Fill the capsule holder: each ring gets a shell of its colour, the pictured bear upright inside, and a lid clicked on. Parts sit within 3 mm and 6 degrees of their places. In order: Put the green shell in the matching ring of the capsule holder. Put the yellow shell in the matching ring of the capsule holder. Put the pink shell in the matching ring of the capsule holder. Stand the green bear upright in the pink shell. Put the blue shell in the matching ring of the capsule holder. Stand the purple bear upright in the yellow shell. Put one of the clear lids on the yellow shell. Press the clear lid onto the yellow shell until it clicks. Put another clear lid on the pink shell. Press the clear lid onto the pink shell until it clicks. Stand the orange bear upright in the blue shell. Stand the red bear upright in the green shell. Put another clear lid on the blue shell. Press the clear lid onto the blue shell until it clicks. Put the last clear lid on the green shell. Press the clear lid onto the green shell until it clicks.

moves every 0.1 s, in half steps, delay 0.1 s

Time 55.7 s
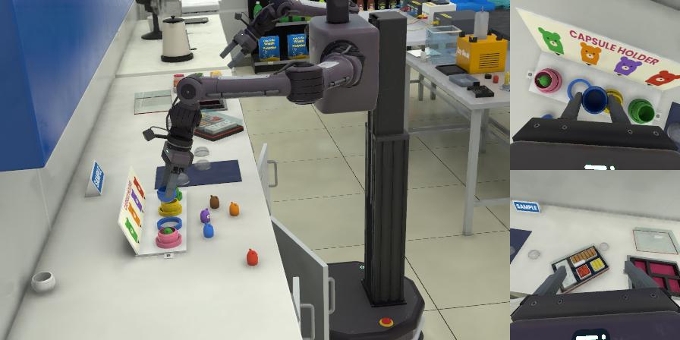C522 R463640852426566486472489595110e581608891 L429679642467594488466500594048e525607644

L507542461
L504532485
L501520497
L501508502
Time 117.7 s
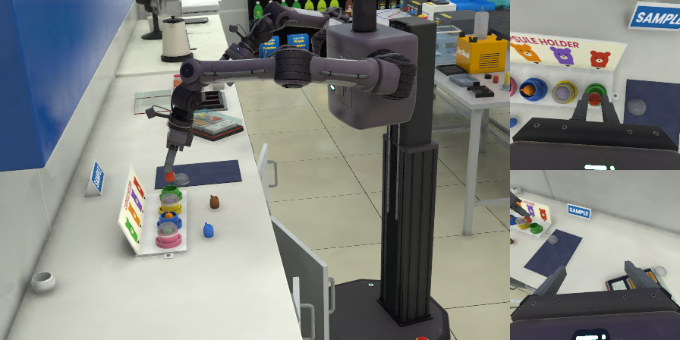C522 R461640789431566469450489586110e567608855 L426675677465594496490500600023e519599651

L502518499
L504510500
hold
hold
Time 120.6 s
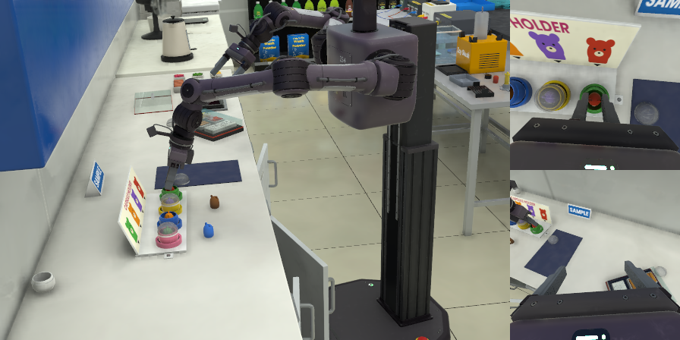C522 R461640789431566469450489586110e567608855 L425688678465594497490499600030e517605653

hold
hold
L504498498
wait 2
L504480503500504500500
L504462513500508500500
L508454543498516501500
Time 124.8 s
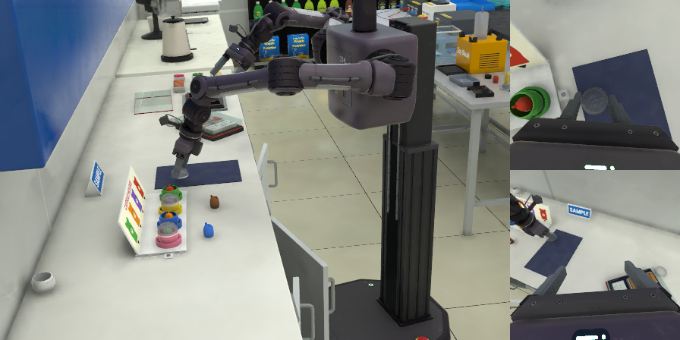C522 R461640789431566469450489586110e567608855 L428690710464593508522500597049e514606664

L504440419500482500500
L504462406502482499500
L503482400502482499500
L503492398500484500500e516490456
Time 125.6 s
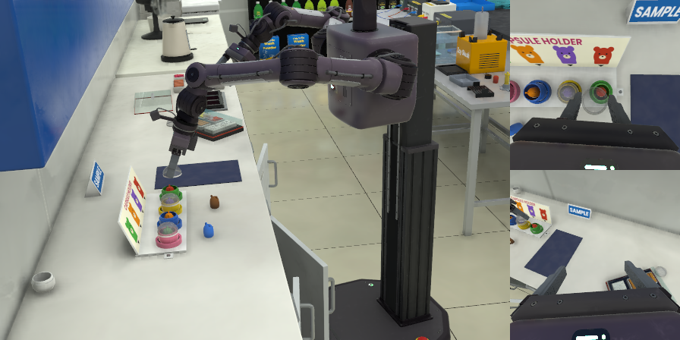C522 R461640789431566469450489586110e568608854 L429676674463593499498500600049e522597643

L503500395500484500500
L505506399500482500500
L505516403500482500500
L504532419500484500500
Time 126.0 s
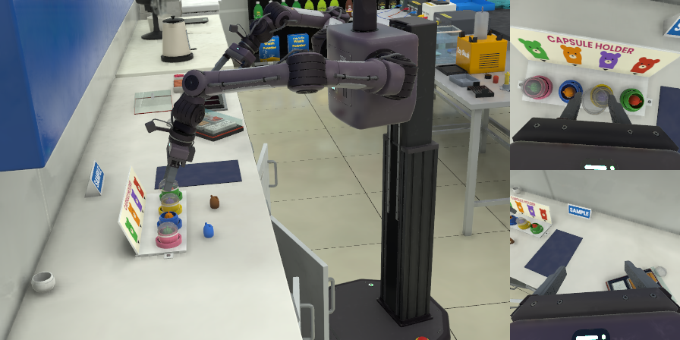C522 R461640789431566469450489586110e568608854 L429676648464593494483500599049e526599635

L503540440498488501500
L502538468498492501500
L503528487
L504518498500500500500
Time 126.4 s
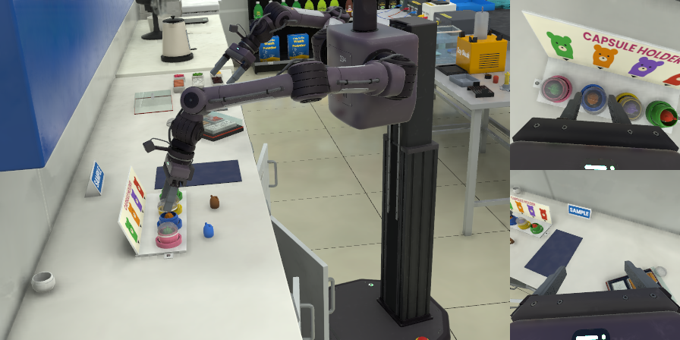C522 R461640789431566469450489586110e568608854 L429683635465593490474500597049e526604633

L504508498
hold
hold
hold
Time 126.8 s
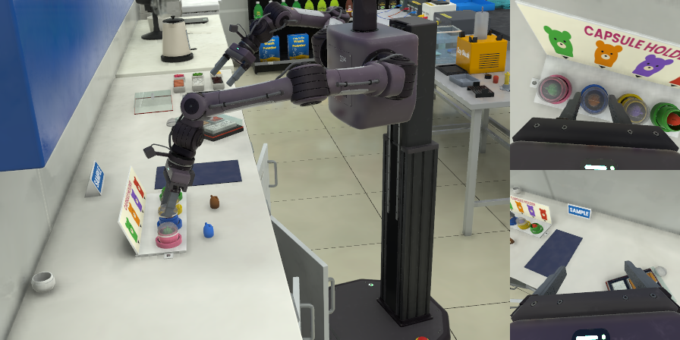C522 R461640789431566469450489586110e568608854 L429687634465593490474500596051e526605633

L503504501
L503510501
L504510498
L504506498
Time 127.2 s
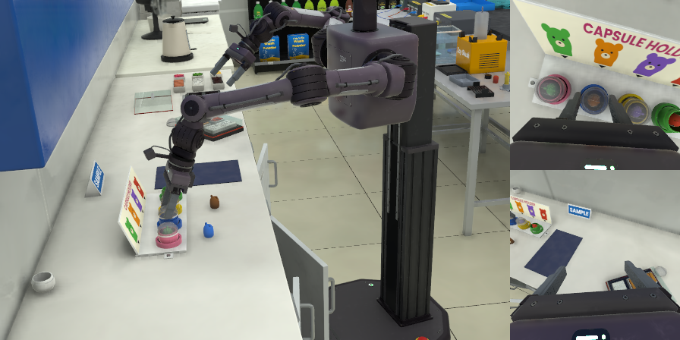C522 R461640789431566469450489586110e568608854 L429689635465593490474500596051e526606633

L504504498
hold
hold
L502500499500500500510
L502500499500500500506
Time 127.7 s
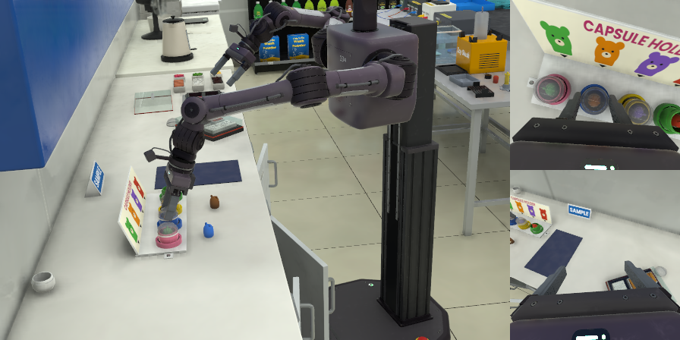C522 R461640789431566469450489586110e568608854 L429689634465593490474500596052e526606633

hold
L504500500
hold
hold
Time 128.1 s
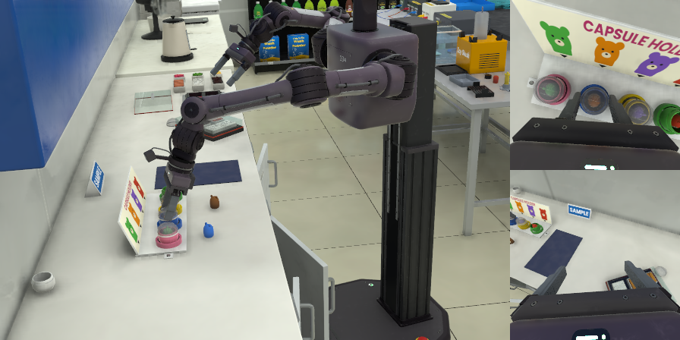C522 R461640789431566469450489586110e568608854 L429689635465593490474500596057e526606633

L502490499
L502476499
L501468497
L499472498
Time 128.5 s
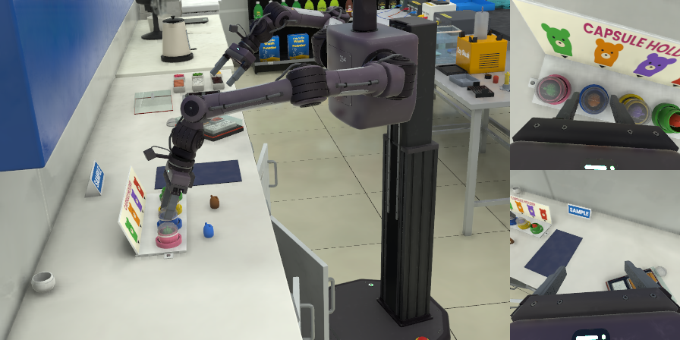C522 R461640789431566469450489586110e568608854 L429687635465593490474500596058e526605633

L497480499
hold
hold
L504500498
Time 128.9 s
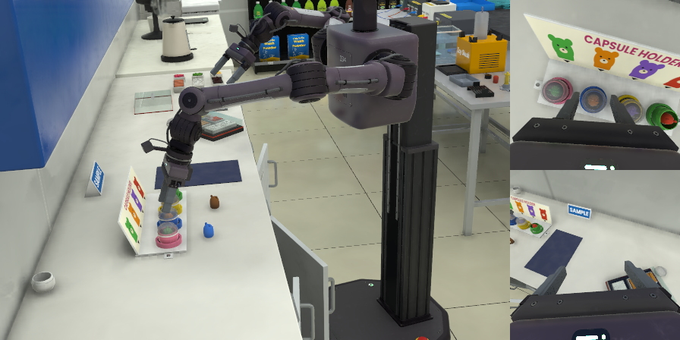C522 R461640789431566469450489586110e568608854 L428683634465593490474500596058e526604634

L504500498500500500471
hold
hold
hold
hold
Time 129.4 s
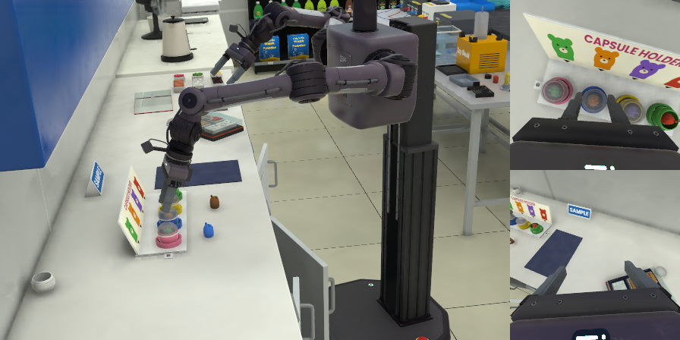C522 R461640789431566469450489586110e568608854 L428683634465593490474500596039e526604634

hold
L504502498
L504510498
L506518499
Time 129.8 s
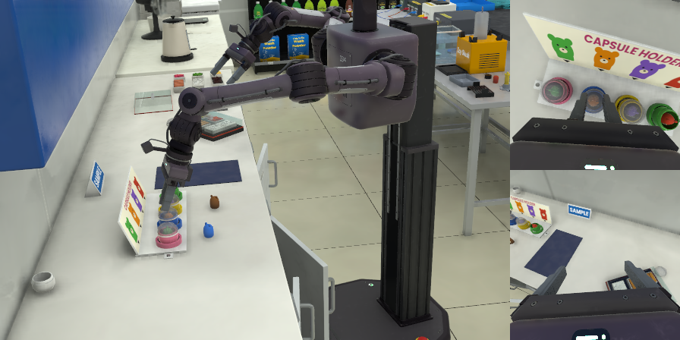C522 R461640789431566469450489586110e568608854 L428684634465593490474500596029e526604634

L509524500
L511530499
L510534497
L510538497
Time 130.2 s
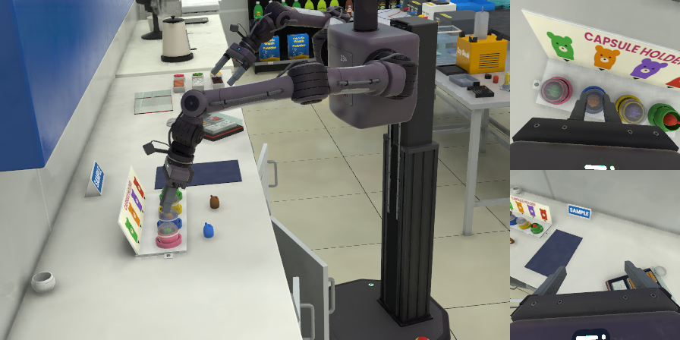C522 R461640789431566469450489586110e568608855 L428685634464593490474500596028e526605633

hold
L508528498
L506514499
L506500499
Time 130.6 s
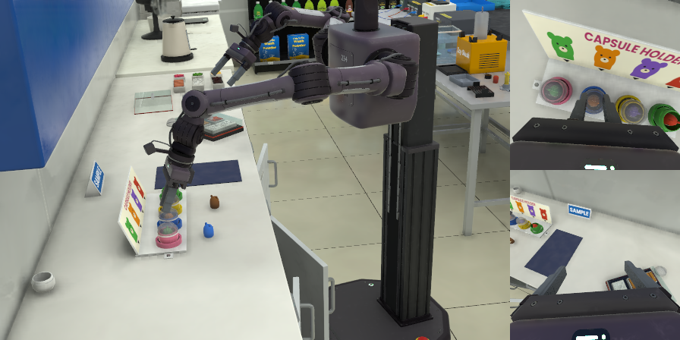C522 R461640789431566469450489586110e567608855 L428685634463592490474500596028e526605633

L507488501
L505482502
L504482500
L504490500
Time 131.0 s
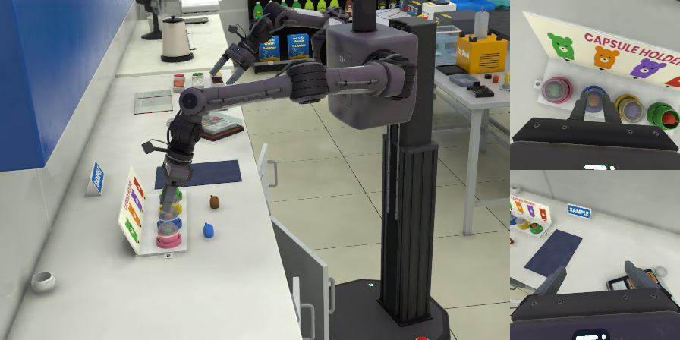C522 R461640789432566469450489586110e567608854 L429683634465593490474500596029e526603633

hold
hold
hold
hold
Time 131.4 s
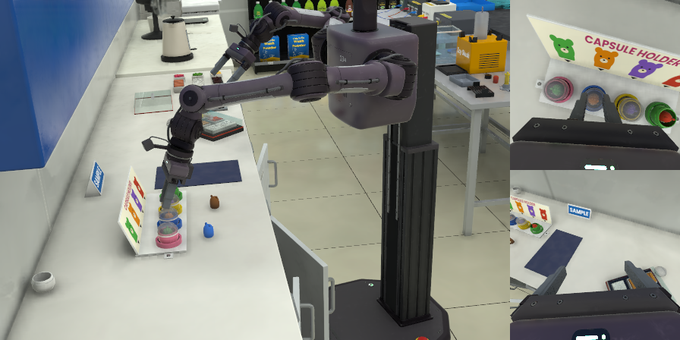C522 R461640789431566469450489586110e568608854 L429682634465593490474500596029e526603633

hold
R493506513498508496500 L504480500
R477518530498518492500 L505458497
R460530549499524489500 L517436489501498502500
